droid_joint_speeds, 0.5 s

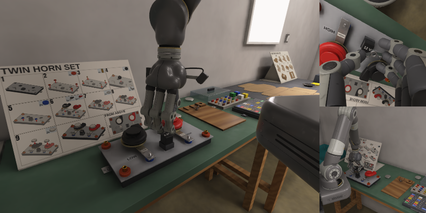R joints -12 23 42 129 -31 41 -87, 309 319 116, -5 4 -100, -82 57 6, 33, tips 0 -26 176, 30 20 177, 0 30 179, -30 20 177. Torso joints 759. Camera -110 383 327, 93 -10 -36, -11 -99 0

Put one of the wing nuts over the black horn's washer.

[-0.33, 0.22, -0.06, -0.08, -0.23, -0.07, -0.03, 0.88, 0.000, 0.000, 0.000, 0.000, 0.000, 0.000, 0.000, 0.000, 0.000, 0.000, 0.000, 0.000, 0.000]
